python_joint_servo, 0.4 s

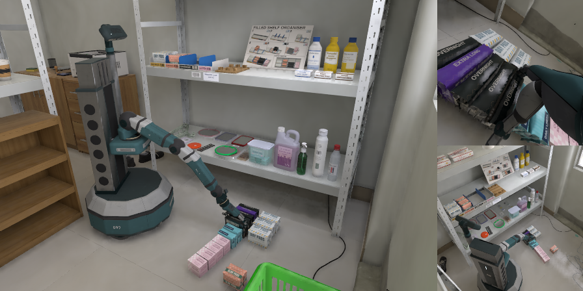R joints 17 106 37 4 20, 705 -169 91, 3 20 -98, 84 -53 -8, 96, tips 15 -36 106, 21 130 107, 4 131 108. Torso joints 208. Base. Camera 683 -1653 1253, -4 92 -40, 100 4 -1
arm.servo_j([0.295, 1.853, 0.639, 0.063, 0.341])
arm.gripper.move(0.096)
arm.move_thumb(0.015, -0.036, 0.106)
arm.move_index(0.021, 0.130, 0.107)
arm.move_middle(0.004, 0.131, 0.108)
torso.move(0.208)
base.move(0.000, 0.000, 0.000)

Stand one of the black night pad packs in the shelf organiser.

arm.servo_j([0.275, 1.736, 0.960, -0.141, 0.362])
arm.move_middle(0.004, 0.130, 0.108)
